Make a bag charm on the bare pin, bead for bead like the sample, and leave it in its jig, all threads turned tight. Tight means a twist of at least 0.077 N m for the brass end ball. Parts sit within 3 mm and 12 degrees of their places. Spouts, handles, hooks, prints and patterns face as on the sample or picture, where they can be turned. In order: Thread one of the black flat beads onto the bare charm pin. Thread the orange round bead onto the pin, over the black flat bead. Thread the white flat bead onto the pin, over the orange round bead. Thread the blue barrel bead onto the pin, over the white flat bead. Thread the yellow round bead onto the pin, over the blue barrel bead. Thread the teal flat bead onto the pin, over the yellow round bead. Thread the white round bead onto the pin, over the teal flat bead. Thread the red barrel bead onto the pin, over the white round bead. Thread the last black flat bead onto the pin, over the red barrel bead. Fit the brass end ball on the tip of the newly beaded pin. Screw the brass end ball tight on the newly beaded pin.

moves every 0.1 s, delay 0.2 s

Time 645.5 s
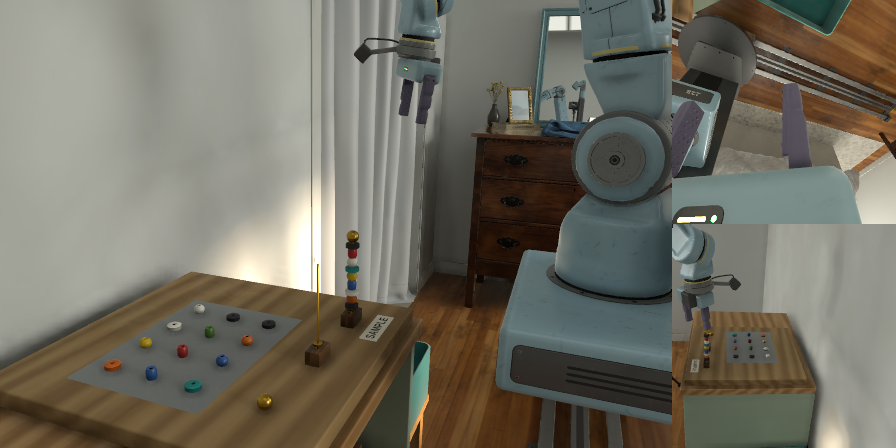C515 R529524511487599506475491596072e578431452

hold
B500495500
B500482500
B500469501
B500463501
B500469501
B500483500
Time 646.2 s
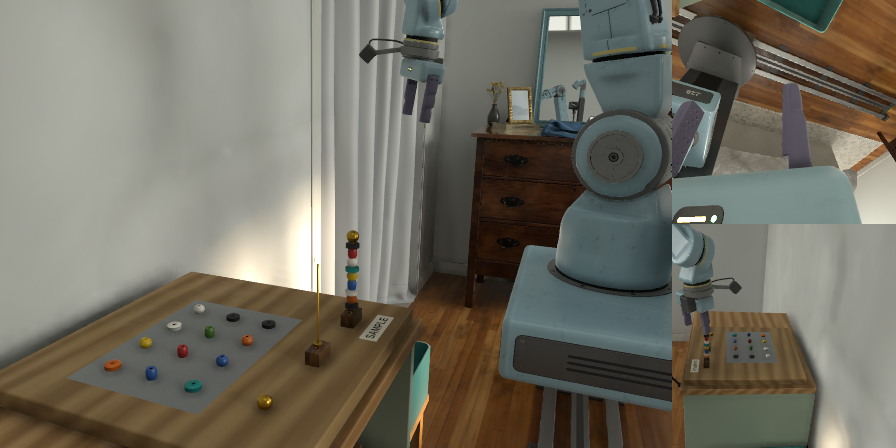C515 R533524521487599506475491596072e582431462

hold
hold
hold
hold
hold
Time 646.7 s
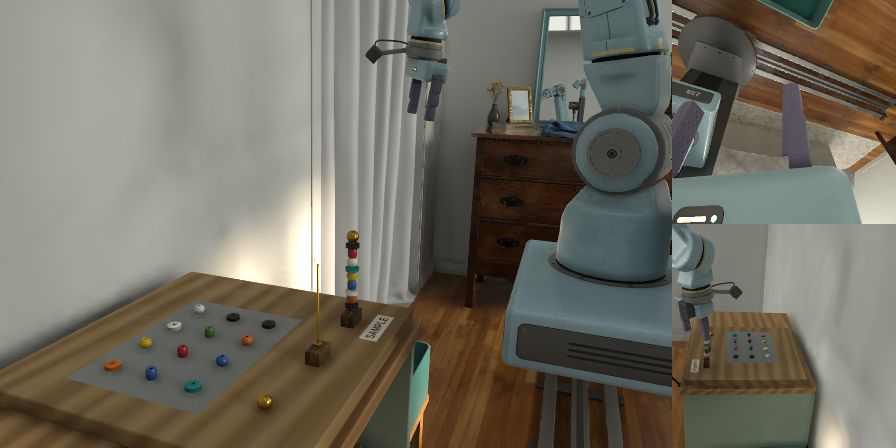C515 R535524525487599506475491596072e584431466

R498501498501494500464
R495502495501487500500
R491504491502479500500
R487505488504471501500
R484506485505463501500
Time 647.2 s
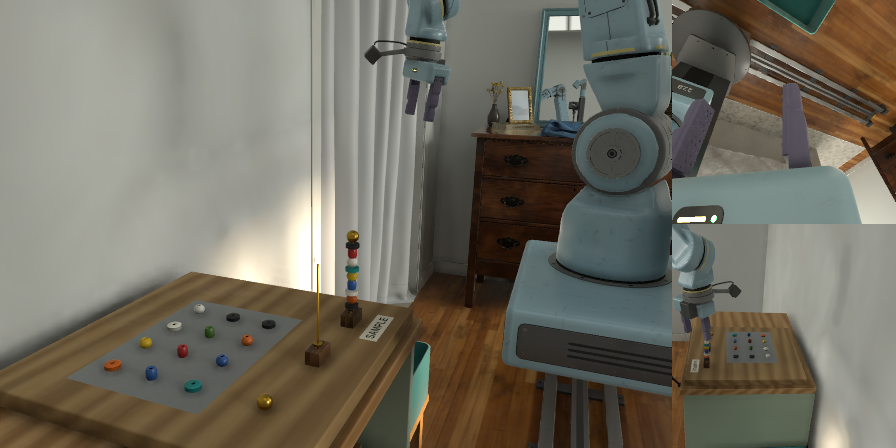C515 R533525523486599506458489590049e583431466

R482506482506458501500
R480508481507455502500
R480508481507455502500
R481507482508455502500
R481507481508455502500
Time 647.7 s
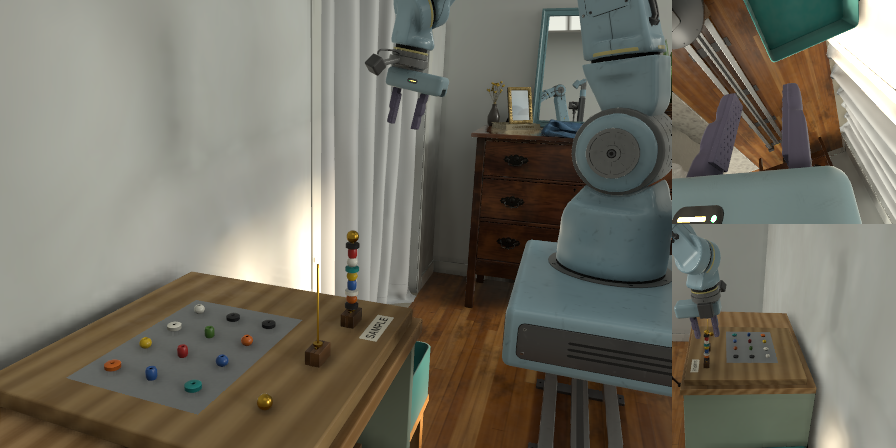C515 R523529513480598504408480533036e582431466

R481507481509455502500
R480507482510455503500
R481506481510456503500
R481506481511456503500
R481507481512456504500
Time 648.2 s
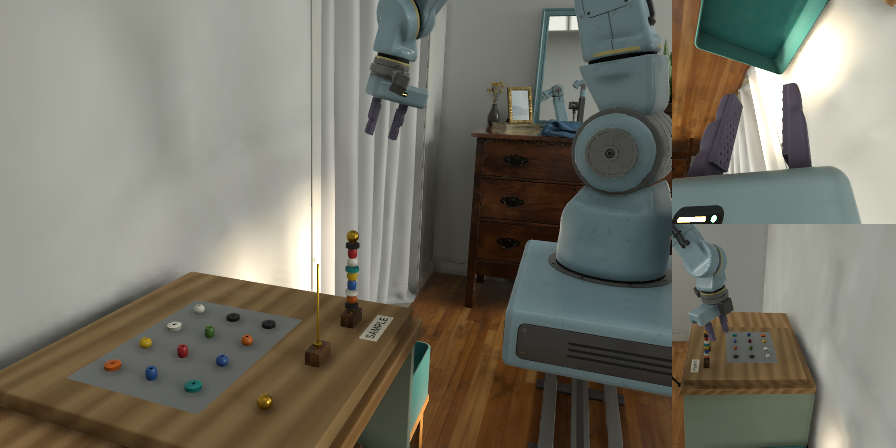C515 R512533503474596501417478449036e579432468

R481507482512456504500
R481507482512456504500
R480507482513456504500
R481507481514457505500
R481507481514457505500e493505513
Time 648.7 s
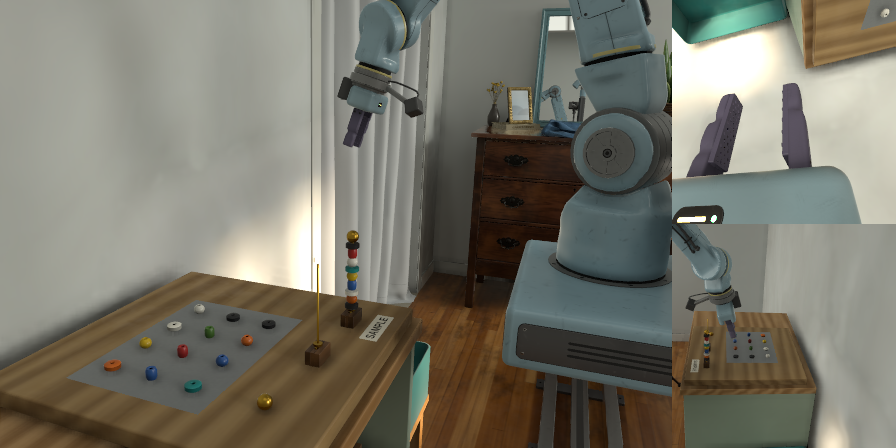C515 R502537493468595498485492401036e575434471

R481507481515457505500e492506515
R481507482515457505500e490506514
R481507481516457506500e489507511
R480507481516458506500
R480507481517458506500
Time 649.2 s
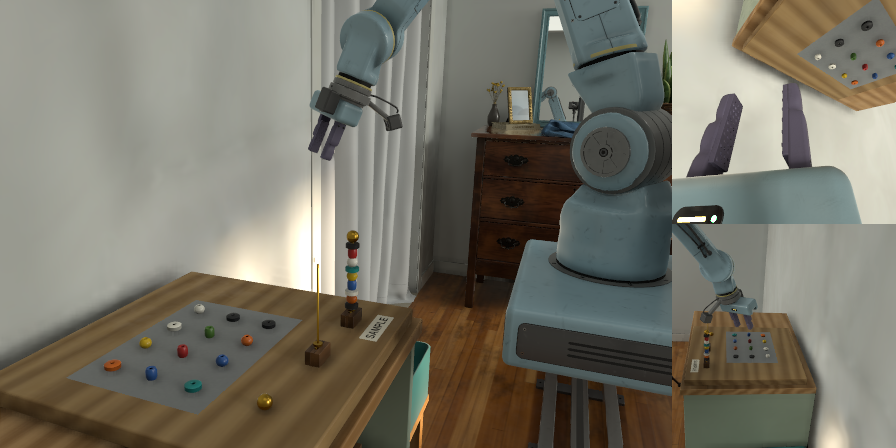C515 R491540483461592495560521423036e570437478

R480507482517458506500
R481508482518458506500
R481508481518459507500
R481507481519460507500
R481508482519460507500
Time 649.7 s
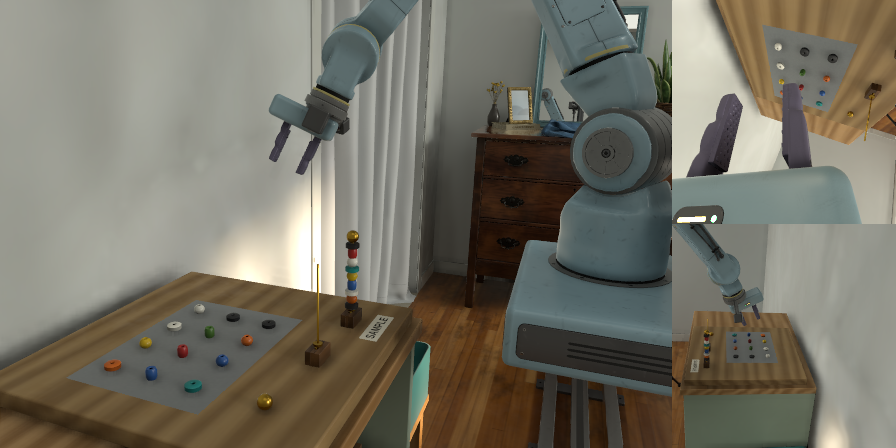C515 R481545472456589492590544498036e561442482

R481508482520460507500
R481508483520460508500
R481508482520460508500
R481508482521461508500
R481508481522461508500
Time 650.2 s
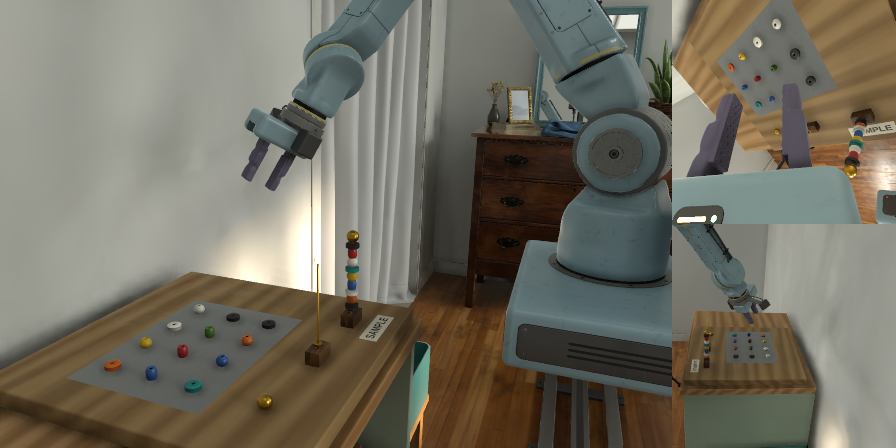C515 R470549462450586490554540574036e551446480

R481508481522462508500
R483507486520467508500
R486506487517472507500
R490504490512480505500
R494503494508488503500
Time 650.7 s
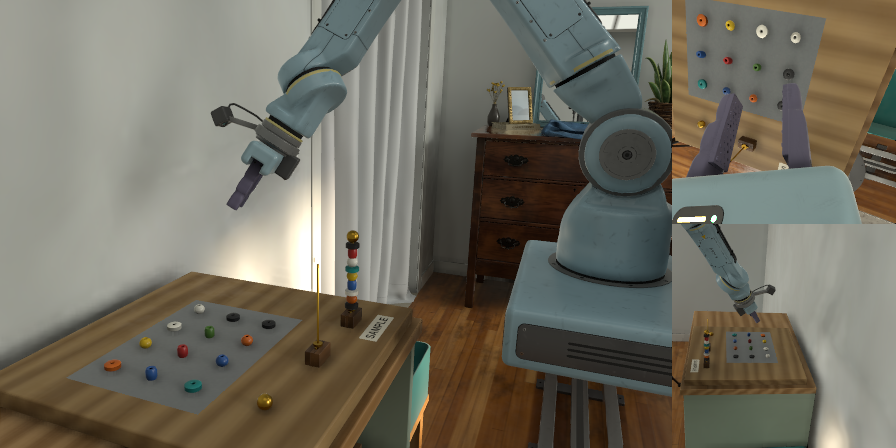C515 R461553453445583487489508599036e542449467

R497501497504494502500
hold
R500500502500500500500
R500500501
hold
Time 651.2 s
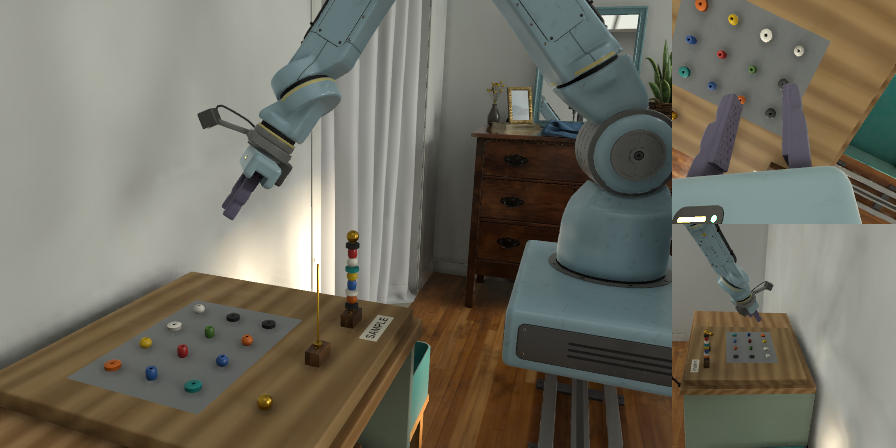C515 R459554451444582487477500597036e540449461

R500502500
R500510500
R501520499
R500532498
R500541499
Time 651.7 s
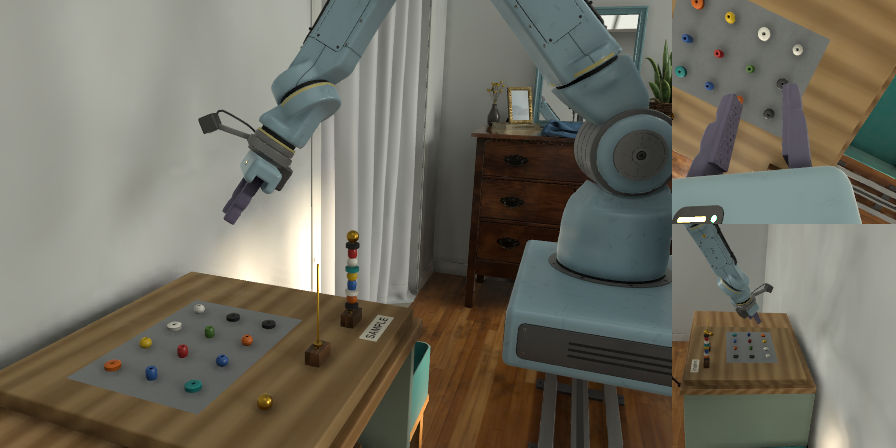C515 R459558451444582487477500597036e537451455

R501545499
R501542499
R501532499
R501522499
R501510499
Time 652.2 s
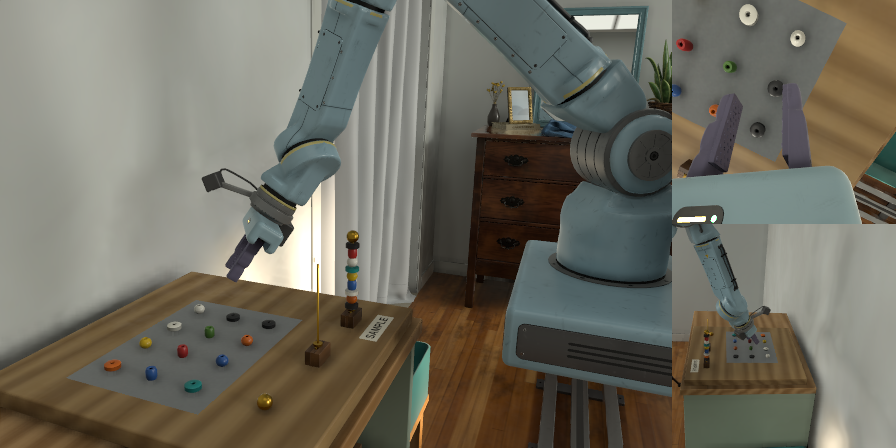C515 R460580450444582487477500597036e522465443

R500503500
hold
R500500500
R500501499
R499509497
R497517496
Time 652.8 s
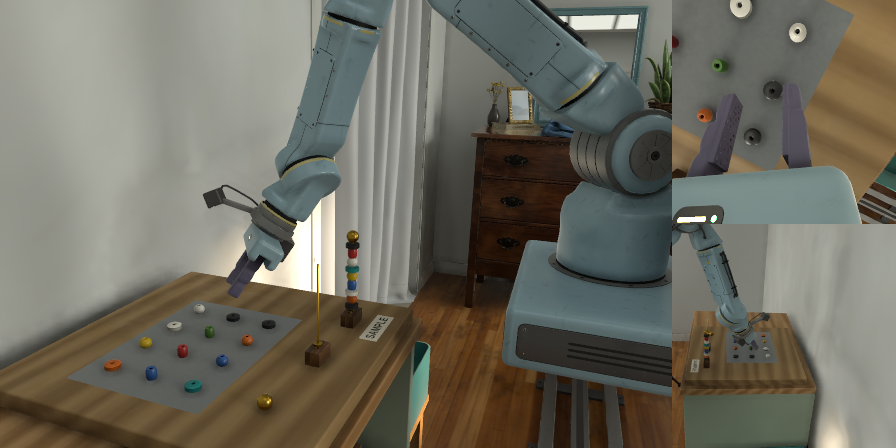C515 R460583450444582487477500597036e521467442

R497521496
R499520497
R499515498
R499509500500501500500
R500504500
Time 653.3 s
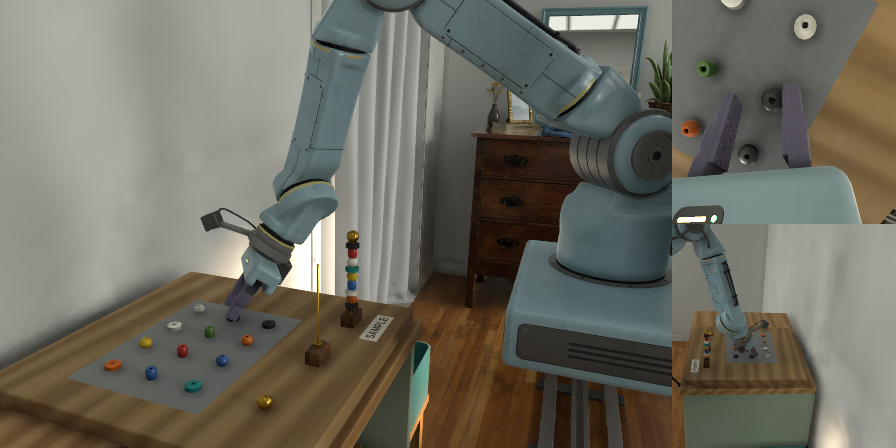C515 R459592448444582487477500597036e515475438

hold
hold
R500500500500500500480
hold
hold
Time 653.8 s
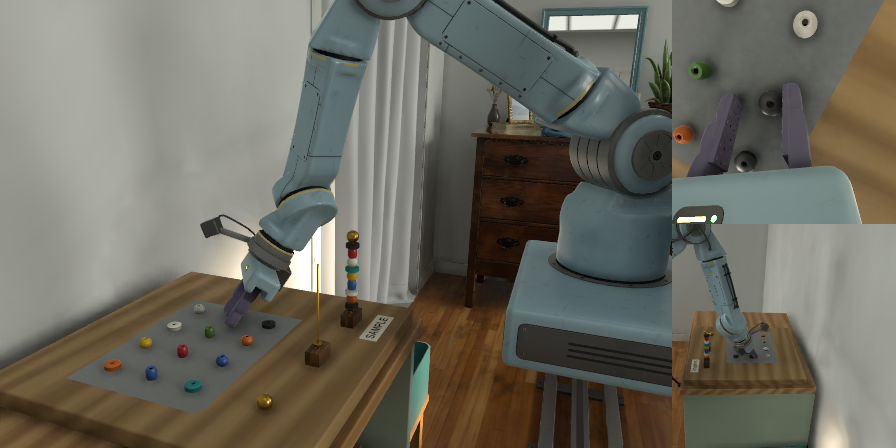C515 R459593448444582487478500598036e515476437

hold
hold
R500500500500500500495
hold
hold
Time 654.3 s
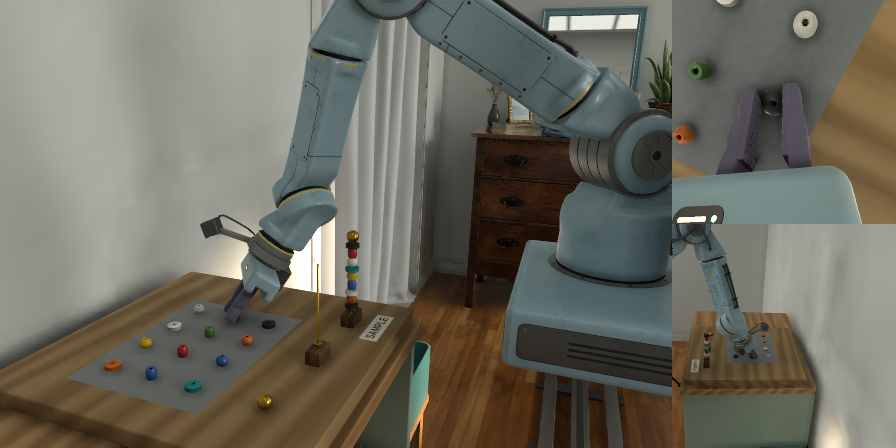C515 R459593448444582487478500598019e515476437

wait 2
R500491500
R501482499
R505471495500499500500
R510465489
R517462481500498499500
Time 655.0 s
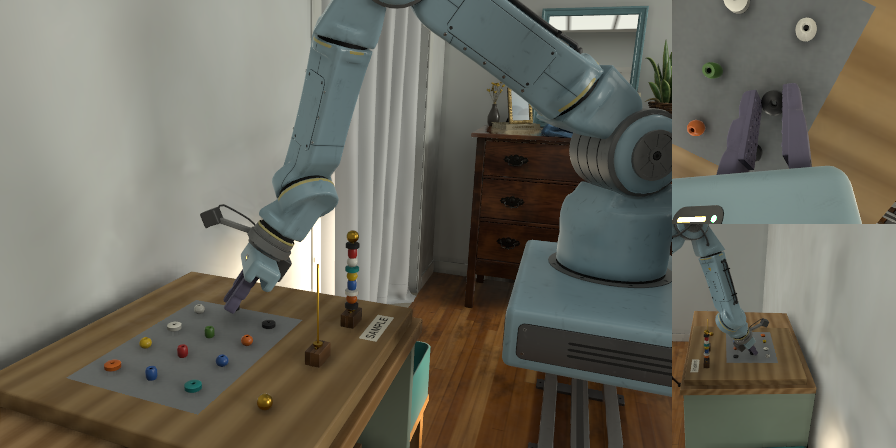C515 R459586447444582487477500597019e519470438

R521463476500498499500
R524466473500498500500
R525469471500498500500
R527473469500498500500
R528477469500498500500
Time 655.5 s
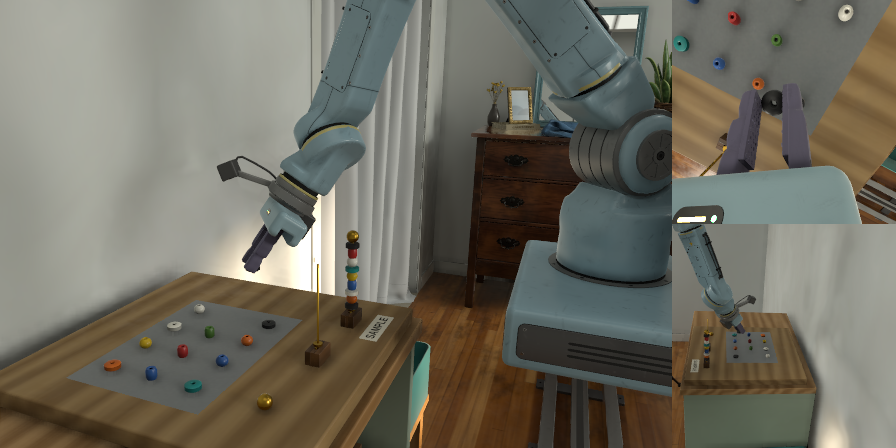C515 R471567435445582485474500597019e537452433

R527483469500498500500
R524489473
R518495480500499500500
R511498488
R505500494
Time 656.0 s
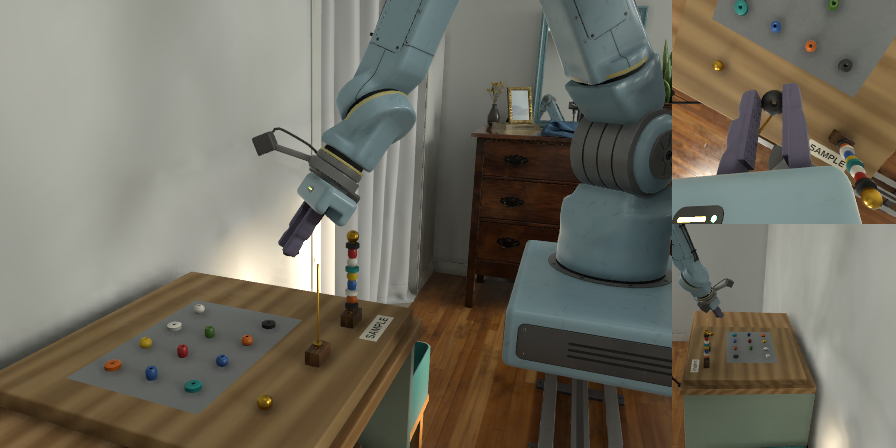C515 R485558420445582483471500596019e551445425

hold
hold
hold
R501500500
R503501500
R504501500
